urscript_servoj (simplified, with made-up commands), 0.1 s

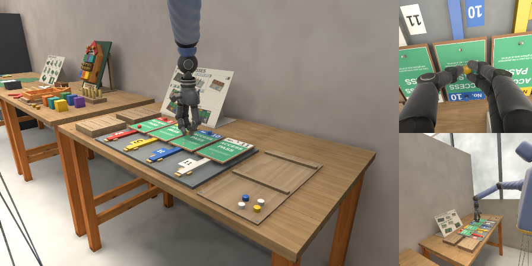R joints 94 40 -114 95 -69 1 60, 790 -277 66, -1 -1 -100, 9 100 -1, 6, tips 0 -16 176, 15 13 178, -15 13 178. Torso joints 790. Base. Camera 111 -1090 444, 63 70 -35, 74 -67 -1
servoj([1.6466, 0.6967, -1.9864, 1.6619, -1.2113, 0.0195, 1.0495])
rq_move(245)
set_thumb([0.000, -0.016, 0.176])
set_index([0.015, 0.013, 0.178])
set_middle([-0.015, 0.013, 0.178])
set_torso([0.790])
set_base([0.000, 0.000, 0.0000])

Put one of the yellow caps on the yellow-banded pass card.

servoj([1.6463, 0.6099, -1.9842, 1.6081, -1.1999, 0.0438, 1.0168])
rq_move(255)
set_thumb([0.000, -0.008, 0.174])
set_index([0.015, 0.008, 0.176])
set_middle([-0.015, 0.009, 0.176])
set_torso([0.786])
set_base([0.000, 0.000, 0.0002])
